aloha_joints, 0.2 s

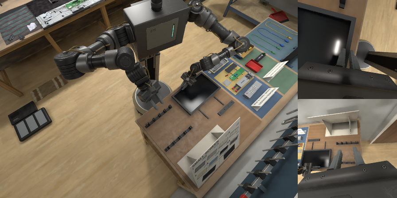R joints 123 50 -99 126 -67 -5 -35, 546 -234 428, 58 26 -77, 41 -91 0, 34. L joints 70 35 -108 127 -44 -33 -91, 356 91 63, 9 -45 -89, -97 -26 3, 13. Torso joints 855. Base. Camera 808 -392 1121, -41 16 -90, 43 90 -3
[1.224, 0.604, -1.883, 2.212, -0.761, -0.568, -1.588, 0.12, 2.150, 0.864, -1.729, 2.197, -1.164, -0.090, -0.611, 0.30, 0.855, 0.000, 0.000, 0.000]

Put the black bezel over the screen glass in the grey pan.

[1.207, 0.604, -1.886, 2.209, -0.750, -0.599, -1.611, 0.08, 2.149, 0.864, -1.729, 2.196, -1.164, -0.090, -0.612, 0.30, 0.855, 0.000, 0.000, -0.001]
